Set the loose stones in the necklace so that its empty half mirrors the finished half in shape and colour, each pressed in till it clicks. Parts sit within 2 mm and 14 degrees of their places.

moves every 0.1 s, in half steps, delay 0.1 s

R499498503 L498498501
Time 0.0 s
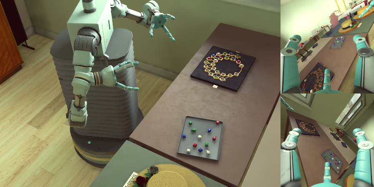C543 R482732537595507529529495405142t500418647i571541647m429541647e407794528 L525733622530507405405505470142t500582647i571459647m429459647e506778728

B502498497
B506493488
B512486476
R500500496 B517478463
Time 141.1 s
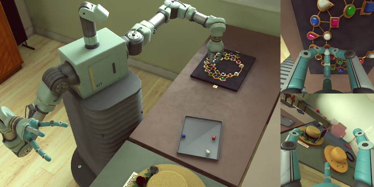C543 R406731443589507456456495410142t500418647i571541647m429541647e345794488 L597793630500600500600500498013t500514646i513493646m487493646e536722663

L498502500500500500500
hold
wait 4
L496496498
hold
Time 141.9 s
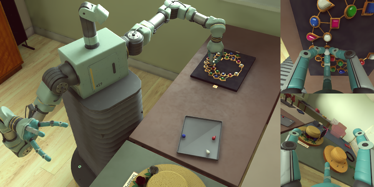C543 R406731443589507456456495410142t500418647i571541647m429541647e345794488 L597794631500600500600500498013t500514646i513493646m487493646e536722663

hold
hold
L498502500
L498504500
L500506500
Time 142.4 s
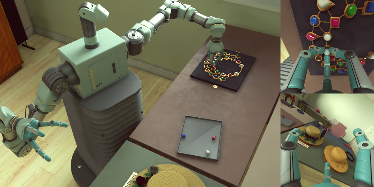C543 R406731443589507456456495410142t500418647i571541647m429541647e345794488 L596794630500600500600500498013t500514646i513493646m487493646e536722663

L500504500
L498504500
L496504500
hold
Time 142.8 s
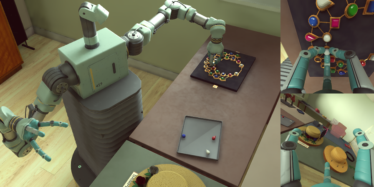C543 R406731443589507456456495410142t500418647i571541647m429541647e345794488 L597796630500600500600500498013t500514646i513493646m487493646e536723663

hold
hold
L498498500t500497499i496502499m503502499
Lt500499500i499500500m500500501
L498496500t500502500i501499500m499499500
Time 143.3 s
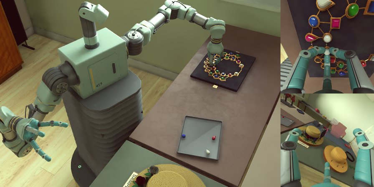C543 R406731443589507456456495410142t500418647i571541647m429541647e345794488 L597796630500600500600500498013t500514646i513493646m487493646e536723663

Lt500503500i502499500m498499500
Lt500503499i503499499m498499499
L498496500
L498494500t500502500i501499500
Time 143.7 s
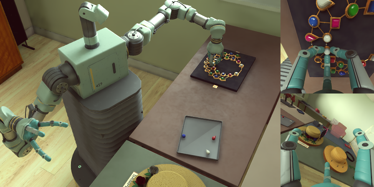C543 R406731443589507456456495410142t500418647i571541647m429541647e345794488 L597796630500600500600500498018t500517647i515492646m485492646e536723663

L498490500m499499500
L496480500i501499501m499499501e498504502
L496472502
L498476500m499499500
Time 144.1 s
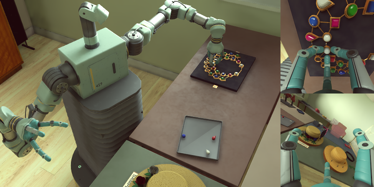C543 R406731443589507455456495410142t500418647i571541647m429541647e345794488 L597795630500600500600500498021t500519646i517491646m484491646e536723663

L498486500m499500500
L498494500
hold
hold
